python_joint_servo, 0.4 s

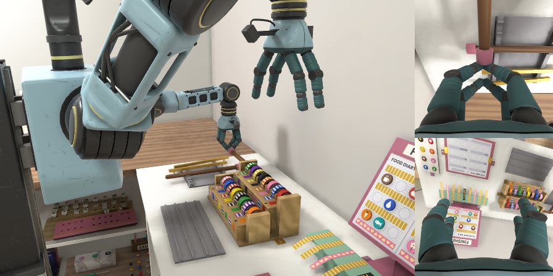R joints -11 133 36 104 -44 95 125, 393 -263 417, 0 0 -100, 0 100 0, 112, tips 19 -66 131, 19 66 131, -19 66 131, -19 -66 131. L joints 68 24 -46 41 50 -95 -4, 624 321 101, -1 1 -100, -98 20 1, 0, tips 18 5 130, 19 -6 131, -19 -6 130, -19 4 131. Torso joints 709. Base. Camera -15 -735 532, 44 85 -30, 88 -47 -3
right.servo_j([-0.191, 2.319, 0.631, 1.822, -0.769, 1.663, 2.183])
right.gripper.move(0.112)
right.move_thumb(0.019, -0.066, 0.131)
right.move_index(0.019, 0.066, 0.131)
right.move_middle(-0.019, 0.066, 0.131)
right.move_ring(-0.019, -0.066, 0.131)
left.servo_j([1.181, 0.421, -0.807, 0.715, 0.878, -1.657, -0.073])
left.gripper.move(0.000)
left.move_thumb(0.018, 0.005, 0.130)
left.move_index(0.019, -0.006, 0.131)
left.move_middle(-0.019, -0.006, 0.130)
left.move_ring(-0.019, 0.004, 0.131)
torso.move(0.709)
base.move(0.000, 0.000, 0.000)

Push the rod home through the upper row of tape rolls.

right.servo_j([-0.187, 2.310, 0.626, 1.824, -0.774, 1.665, 2.179])
left.servo_j([1.165, 0.413, -0.807, 0.772, 0.883, -1.678, -0.031])
left.move_thumb(0.019, -0.011, 0.122)
left.move_index(0.019, 0.019, 0.116)
left.move_middle(-0.019, 0.016, 0.118)
left.move_ring(-0.019, -0.018, 0.117)
